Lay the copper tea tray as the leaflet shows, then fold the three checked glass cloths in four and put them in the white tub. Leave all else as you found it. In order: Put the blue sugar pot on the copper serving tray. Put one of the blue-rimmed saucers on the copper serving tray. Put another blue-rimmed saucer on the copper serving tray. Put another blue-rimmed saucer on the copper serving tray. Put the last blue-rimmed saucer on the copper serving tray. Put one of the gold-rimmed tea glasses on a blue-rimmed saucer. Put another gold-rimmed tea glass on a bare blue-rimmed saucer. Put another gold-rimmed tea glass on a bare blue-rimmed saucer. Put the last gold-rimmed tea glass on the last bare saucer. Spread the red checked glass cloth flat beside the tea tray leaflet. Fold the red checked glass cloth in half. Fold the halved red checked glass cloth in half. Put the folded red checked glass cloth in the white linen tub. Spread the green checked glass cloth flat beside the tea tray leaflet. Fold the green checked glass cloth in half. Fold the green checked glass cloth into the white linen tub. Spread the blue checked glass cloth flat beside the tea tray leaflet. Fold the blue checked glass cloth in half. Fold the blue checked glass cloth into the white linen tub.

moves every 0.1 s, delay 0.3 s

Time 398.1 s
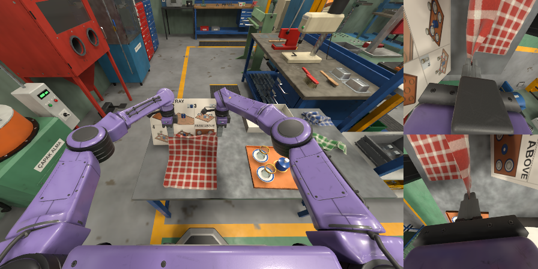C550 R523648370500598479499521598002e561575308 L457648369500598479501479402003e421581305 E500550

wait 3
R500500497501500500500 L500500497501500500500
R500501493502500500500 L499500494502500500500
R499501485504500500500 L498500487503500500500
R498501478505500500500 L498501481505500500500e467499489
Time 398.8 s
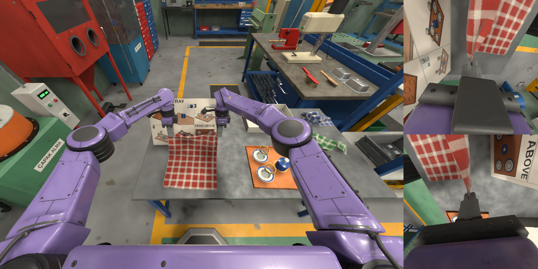C550 R523648370500598479499521598002e561575308 L457648369500598479501479402003e421581305 E500550

R497501470506500500500 L497502474506500500500
R497502464507500501500 L497503469507500499500
R496505461508500501500 L497505467508500499500
R496507460508500501500 L497508465508500499500
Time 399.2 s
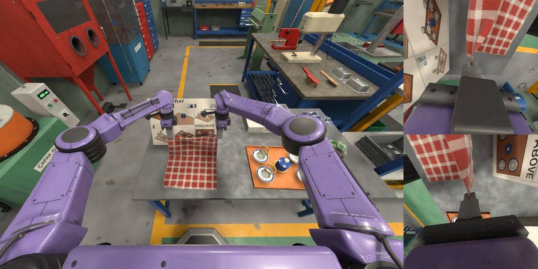C550 R523648365500599483499517598002e567573308 L456648365500598482501482402003e416580304 E500550

R496511461508500500500 L497511465508500500500
R496514461508500500500 L497514465508500500500e466504478
R496517462508500500500 L497516465508500500500
R497517462508500500500 L497518465508500500500
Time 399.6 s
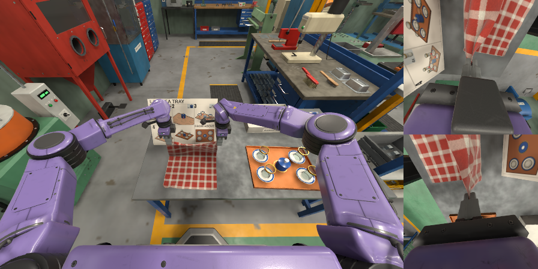C550 R522650355500600491499509600002e579569306 L455650356500600491501491400003e404580299 E500550

R497517463508500500500 L497518465508500500500
R497518463508499500500 L497519465508500500500
R497520463507499501500 L497520466507500500500
R497522465507500501500 L497522467507500500500e481509481
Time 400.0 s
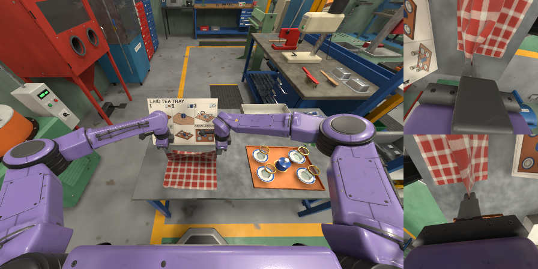C550 R521654343500600499499501600002e587568303 L454654345500600499501499400003e394581292 E500550

R497525466506500501500 L497524468506500500500e485513483
R497527467505500500500 L498526469505500500500
R497528468504500500500 L498528469504500500500
R497529468504500500500 L498529470504500500500
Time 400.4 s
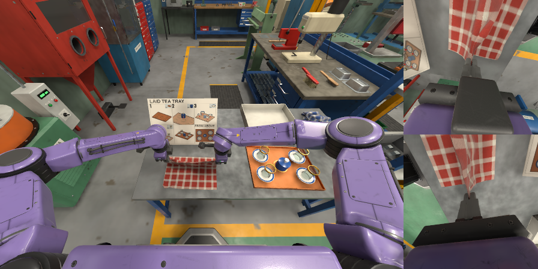C550 R521660333500600507499493600002e591569302 L454661335500600507501507400003e388582287 E500550

R497529469 L498530470
R498530470 L498530471
R498529473500500500500 L498529473500500500500
R498526476499500500500 L498526477498500500500
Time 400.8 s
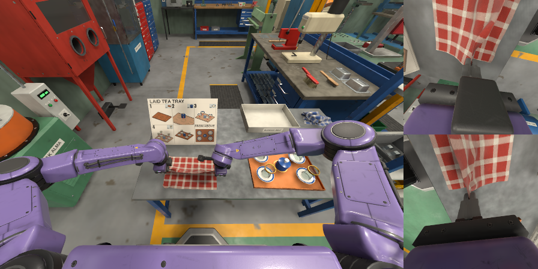C550 R520669323500599512499488599002e591572302 L453669326500599511501511401003e384586282 E500550

R499521481498500500500 L498521482
R499515486e499514500 L499515487
R500510492e499509500
R500505496e500505500 L500505496
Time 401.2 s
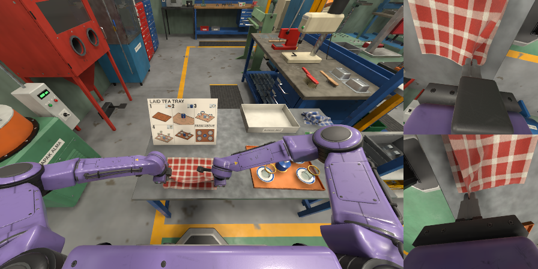C550 R519677315500599512499488599002e590577303 L452678318500599511501511401003e383589280 E500550

Re500501500
hold
hold
hold
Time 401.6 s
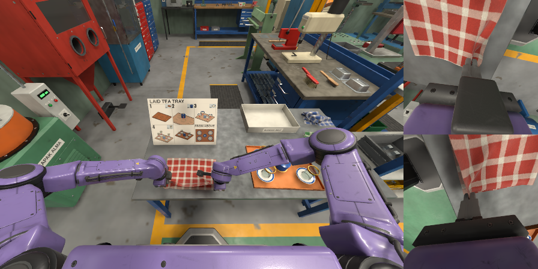C550 R519681312500599511499489599002e589580303 L452680316500599510501510401003e383590279 E500550

R500503500499500500500 L500503500499500500500
R500506501497500500500 L500506500497500500500e502505501
R500512502495500500500 L500511501495500500500
R500516503493500500500 L500515501493500500500
R499517503493500500500 L501517501493500499500
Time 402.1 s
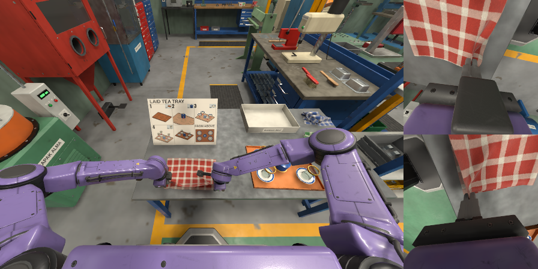C550 R519681312500599511499489599002e589580303 L452681316500599510501510401003e383591280 E500550

R499515502494500500500 L501516500493500499500
R499511499495500500500 L500511498
R500506495 L500506495497500500500
R500503489 L500503489
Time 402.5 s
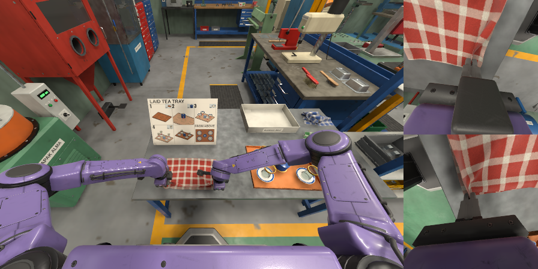C550 R519685313500600504499496600002e588583303 L452685316500600504501504400003e385593281 E500550

R501502484 L500502485
R501502479500500500500 L500501482
R501502478 L500501480
R501502477 L500501479
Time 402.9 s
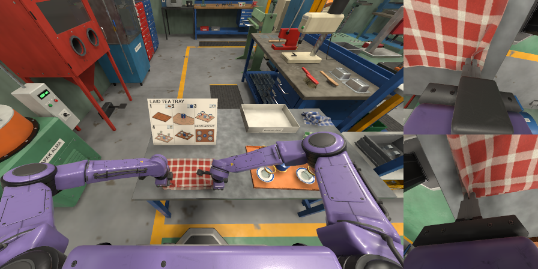C550 R519687313500600501499499600002e587584304 L453687315500600500501500400003e386594282 E500550

R501502477 L500501479e493503491
R501502476 L499501479
R501502477 L500501480
R501501480 L500501482
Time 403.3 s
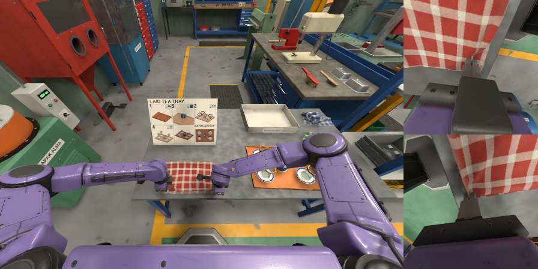C550 R519687307499600501499499600002e588584303 L453687310500600500501500400003e384593280 E500550

R501501484 L499501486
hold
hold
L500501498
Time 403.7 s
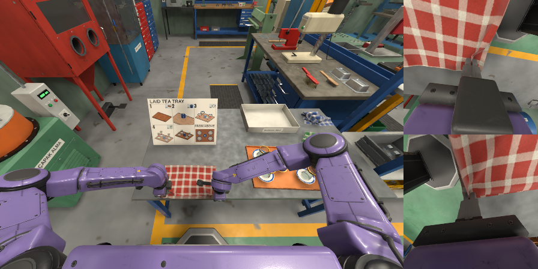C550 R519687300500600501499499600002e588585303 L453687304500600500501500400003e383594278 E500550

hold
hold
R499502499500501500500 L499501503500501500500
R497502500500503500500 L498501507500503500500
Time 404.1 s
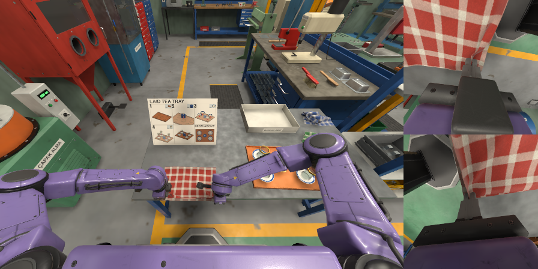C550 R519687298500600501499499600002e588585303 L453687302500600500501500400003e382594277 E500550

R494501500500506500500 L496501515500506500500
R491501501500509500500 L494501524500509500500
R488501502500513500500 L493501533500513500500
R485501504500515500500 L492501539500515500500e506499508
R484501504500517500500 L492501542501517500500e508501509
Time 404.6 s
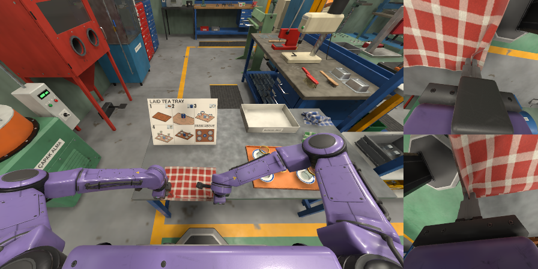C550 R518687298499600501501499600002e588585303 L452687303500600500499500400003e382594278 E500550

R482501504500518500500 L493501544501518500500
R482501503500519500500 L495501544501519500500
R481501503500519500500 L496501545501519500500
R481501503500520500500 L499501544500519500500
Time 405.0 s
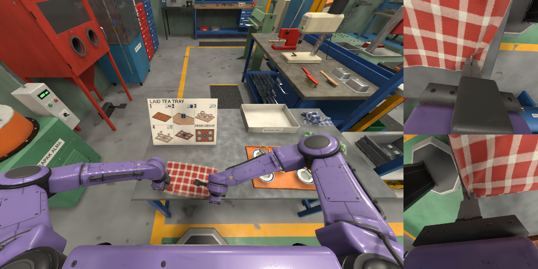C550 R514687299500600501514499599002e585587304 L450687313500600499485499401003e384593280 E500550

R482501503500520500500 L500501544500519500500e518505516
R481501503500520500500 L502501542500520500500
R481501502500520500500 L504501541501520500500
R481501502500519501500 L506501539501520500500
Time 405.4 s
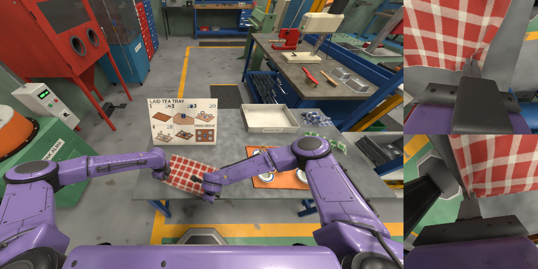C550 R510687299500600501531499595002e582590305 L449687324500600500469500405003e388593284 E500550

R481501501500519501500 L508501537501519500500
R481501501500519500500 L510501535501519500500
R481501501500519500500 L512501533500519500500e524508514
R481501500500520500500 L513501531500520500500
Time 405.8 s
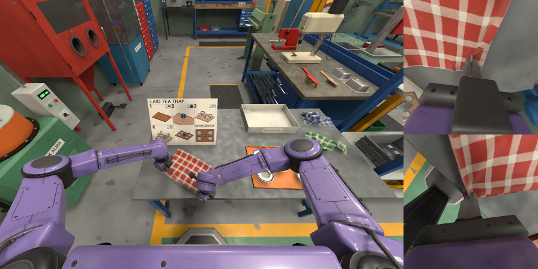C550 R504687300500600501551499586002e578593305 L450687338500600499448500414003e393594289 E500550

R481501499500520500500 L514501529500520500500
R481501499500520500500 L516501527501520500500
R481501499500519500500 L518501525501519500500
R481501498500519501500 L519501523501519500500
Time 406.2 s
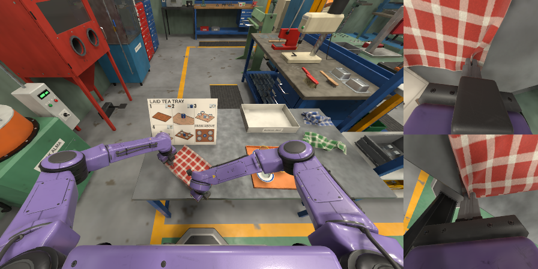C550 R499687300500600501565499576002e574596305 L452687347500600500435500424003e400596294 E500550

R481501498500519501500 L520501520500519500500
R482501497500519501500 L521501518500519500500
R481501497500519500500 L522501515500520500500
R482501496500519500500 L523501513500520500500e525507506
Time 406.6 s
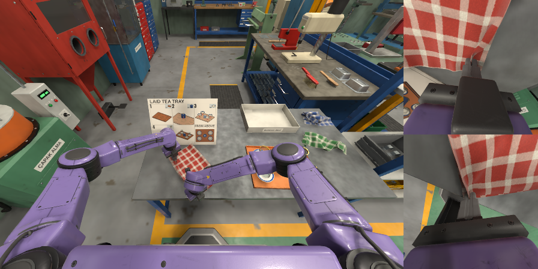C550 R492687300500600501580499560002e569599305 L457687356500600500420500441003e408597298 E500550

R481501496500520500500 L523501510501520500500e523509505
R481501496500520500500 L524501508501519500500
R481501496500520500500 L524501505501519500500
R481501495500519500500 L525501503500519500500
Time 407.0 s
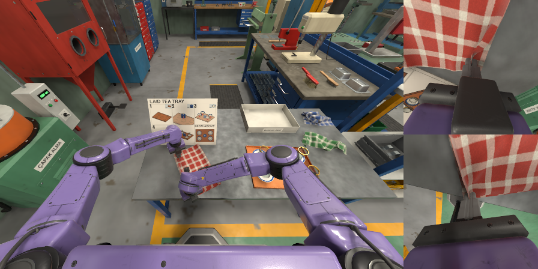C550 R487687299500600501590500543002e565602304 L463687361500600499409500458003e416599301 E500550

R482501495500519500500 L525501501500519500500
R483501496500517501500 L524501500500518500500
R485501496500516501500 L521501499500516500500
R488501497500513501500 L517501498500513500500
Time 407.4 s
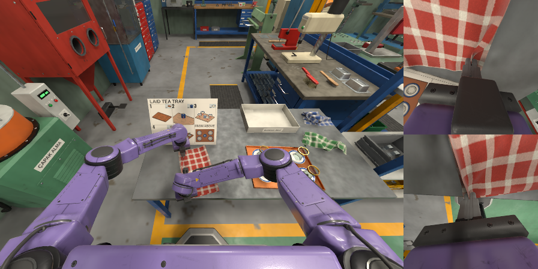C550 R482687297501600501597499524002e560605303 L470687363500600500403500476003e422601302 E500550

R491501497500509500500 L512501498500509500500
R494501498 L508501499
R497501499500503500500
hold
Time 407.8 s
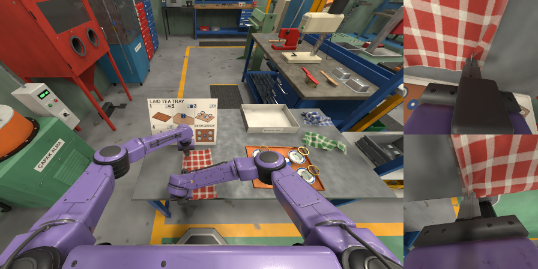C550 R477687296500600501600500507002e557607302 L477687363500600500400500493003e427601303 E500550

hold
R500501500
hold
R500501500499500500510 L500500500500500500510
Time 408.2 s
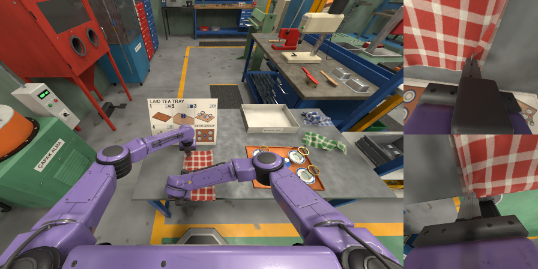C550 R475687296500600501600500502002e555608301 L479687362500600500400500498003e429601303 E500550

R500500500
R500499500499500500512 L500499500500500500511
R501498500 L500497500
R500496500 L499496500
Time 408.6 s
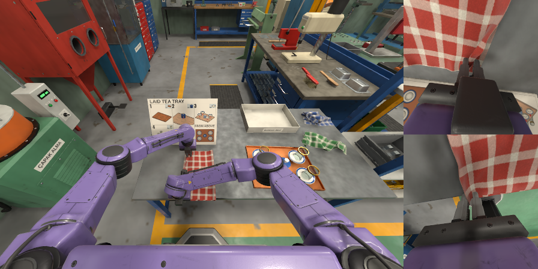C550 R475687296500600501600500502012e555608301 L479687362500600500400500498013e429601303 E500550

R499495500 L498495500
R496494500 L494494500
R490495500 L488495500
R485496500500500500503 L482496500500500500503
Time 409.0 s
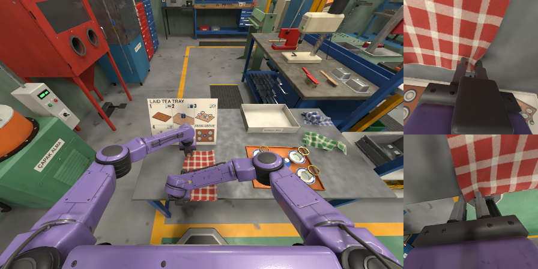C550 R475687295500600500600500502024e555608301 L479687362500600500400500498024e429601303 E500550

R480495500 L477495499e479499496
R479492500e482501497 L473492498
R483484500 L474484496
R489476500 L476476494
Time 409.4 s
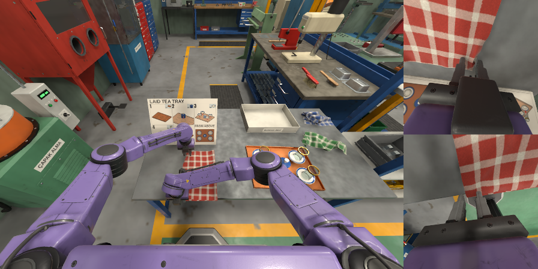C550 R473685295500600500600500502027e553607301 L476685362500600500400500498027e426600303 E500550

R496472500 L481472493
R500474499 L487474493
R502481500 L492482495
hold
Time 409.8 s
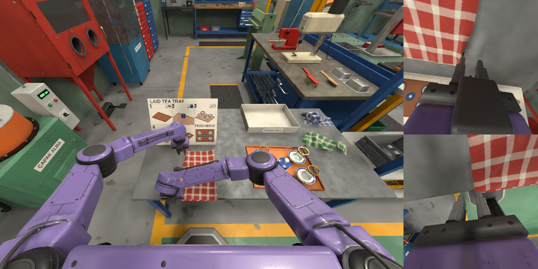C550 R468681295500600500600500502027e549606301 L468681361500600500400500498027e418598301 E500550

hold
hold
L500499500
hold
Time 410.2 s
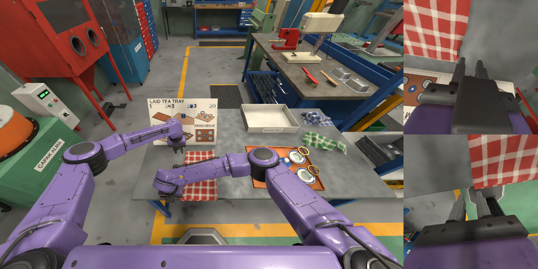C550 R468675295500600500600500502027e550603303 L465675360500600500400500498027e412594300 E500550

R500500500501499500500
R504499500501497500500 L500499497501499499500
R509498500502494500504 L499497495501496499504
R518497501504489500500 L498495490503492498500
R526495502506484499506 L497493485504488498500
R533494503508480499500 L496491481505485497500e473494488
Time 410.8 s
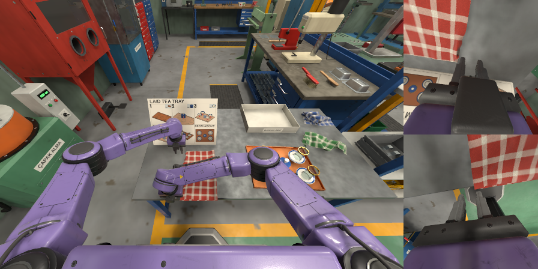C550 R468675295500600500600500502027e550602303 L465675359500600500400500498027e412594300 E500550

R536493503509478499500 L495490479506483497504e471493486
R538493503509476499500 L495489478506482496500e471493485
R539492503509476499504 L495489478506482496500e473493485
R540492503509475499500 L495489478506482496500e475493485
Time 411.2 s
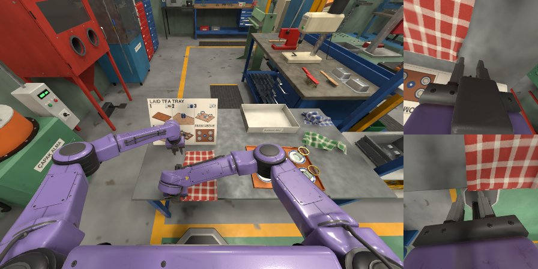C550 R474673296500600506599499516033e555599304 L465673356502600504401502488031e406592298 E500550

R539492504510475499500 L495489478506482496504e475492484
R538493503510476499500 L495490477507482496500e477494484
R536494502510476498503 L496491476507482496500e477494483
R532496501511477497500 L498495475508483495500e478498482
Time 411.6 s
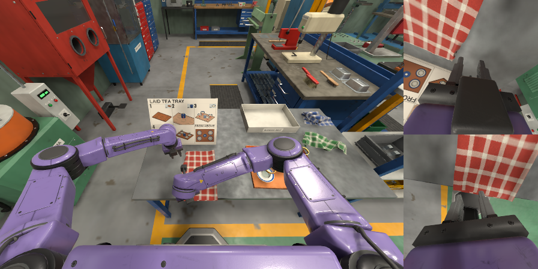C550 R486671297498599515592496539037e566593306 L463670349504599511405507470035e398590294 E500550

R527498501512478496500 L500498474509483493503e479500481
R523501500514478495500 L502502472510484492500e479505479
R519503500515479494503 L504504470511485491500
R517505499515480494500 L505505469512486490500
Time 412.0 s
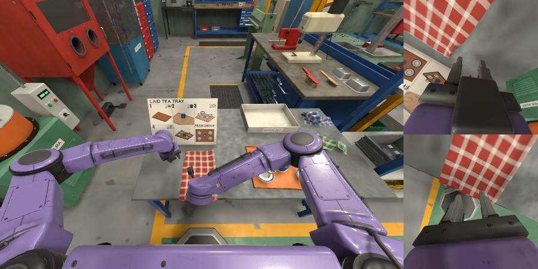C550 R497669298494597525579490560040e575586306 L462667343505598520412514454039e391588289 E500550

R516506499515480494500 L506505468512486490503
R516506499516480494500 L507505468512486490500
R516506499516480493504 L507505468512486490500
R515505499516480493500 L506506469512485490500
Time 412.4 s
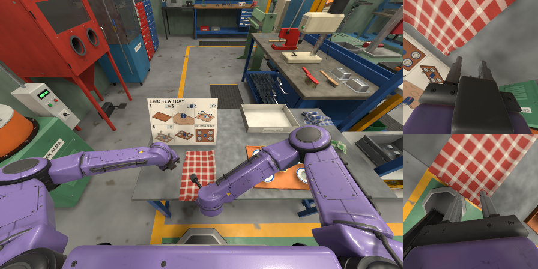C550 R503670298492593537563476574043e577581307 L462668334509594531423527443042e385590283 E500550

R515505499516480493500 L506505469512485489503
R514505499516480493500 L506506469513486489500e494521481
R513506498516481493504 L507506469513486489503e496523482
R511508499517482492500 L508509470513487488500e499526482
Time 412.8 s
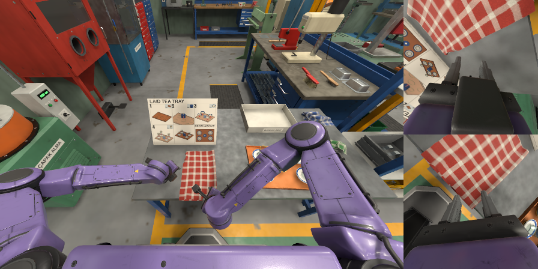C550 R508672298489586550545460580047e573577308 L464669325513589545435542437045e381593277 E500550

R509510499517484492500 L513510471513488487500e504524490
R505509500515487492500 L527509471509491485500e519508522
R503507500512491494500 L526508476507494487500e536479556
R501506500509493495500 L508507487507496493500e549450576
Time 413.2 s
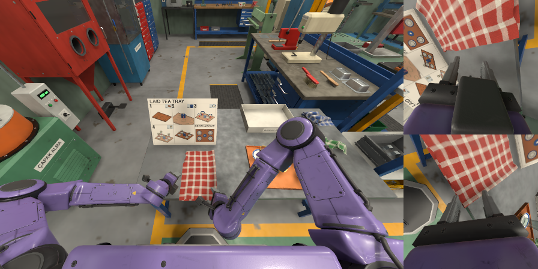C550 R512674298483578561525444579051e566575308 L466671316514580558450556434051e380600272 E500550

R502506501507495496503 L492508496507496498500e546448566
R501505501506495496500 L486508499506496499500e538462545
R500505500507495496500 L491508496506495497504e532484529
R500507500511493494500e477515496 L500510488508494493500e538504524
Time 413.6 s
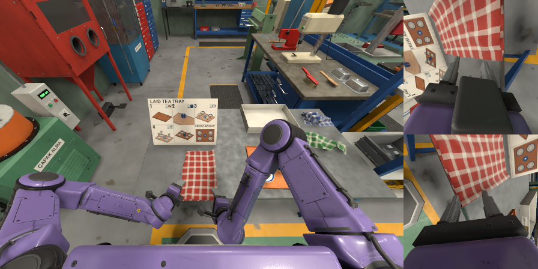C550 R513676298481570569512432572051e555576308 L474674308520572566464568437051e388599282 E500550

R501510500515490492500e474523494 L506513481510492490505e541521520
R501512500517489490500e473528492 L511515477512491488500e541537512
R501512500517488490500e475528491 L513514477512492487500e535544503
R500509499514490492503e480524491 L511512480511493489500e525542497
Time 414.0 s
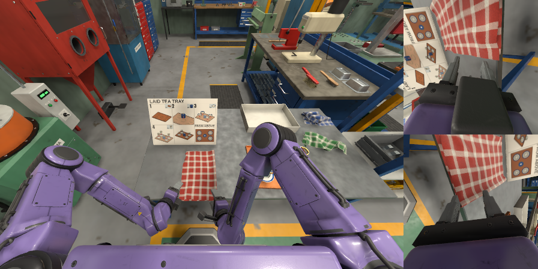C550 R514678298480565573505426567054e549578307 L471676306519567572469574440051e399590294 E500550

R500507499511493494500e486519493 L508509484508495491500e517533494
R500504499e492512496 L504505490e510521494
R500502500504498498500e496507498 L503503494e505511497
L501501498501499499500e502504499
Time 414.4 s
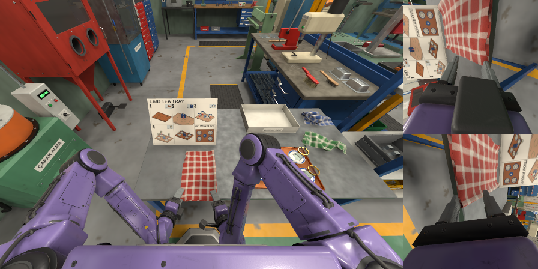C550 R513681298476554581490416553057e541586305 L474681300520555581483583448056e409601297 E500550

hold
L500500500
hold
hold
